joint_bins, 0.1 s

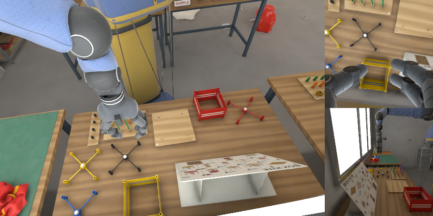R joints 112 52 -130 115 -65 2 79, 667 -366 347, 0 -1 -100, 34 94 -1, 42, tips 0 -33 176, 15 31 178, -15 31 178. Torso joints 888. Base. Camera 994 -390 869, -53 27 -80, 53 85 -7

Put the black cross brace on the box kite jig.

129 134 127 131 127 126 129 70 128 128 128 128 128 128 128 128 128 128 128 128 128
